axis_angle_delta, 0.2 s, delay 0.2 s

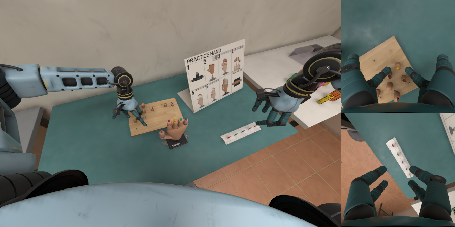R 390 -318 201, 0 0 -100, 100 -4 0, 45, tips 19 -31 131, 19 31 131, -19 31 131, -19 -31 131. L 399 238 70, -26 4 -96, 15 99 0, 112, tips 19 84 122, 19 -84 122, -19 -24 131, -19 24 131. Base. Camera 124 7 568, 55 6 -83, 10 -99 0

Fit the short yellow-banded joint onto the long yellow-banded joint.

right position: 0.0 0.0 0.0; rotation: 0.99 0.11 0.00 0.1; thumb: 0.0 -0.1 0.0; index: 0.0 0.1 0.0; middle: 0.0 0.1 0.0; ring: 0.0 0.0 0.0
left position: 0.3 0.5 0.4; rotation: 0.00 -0.01 -1.00 19.3; thumb: 0.0 0.0 0.0; index: 0.0 0.0 0.0; middle: 0.0 0.0 0.0; ring: 0.0 0.0 0.0
base: 0.0 0.0 0.0
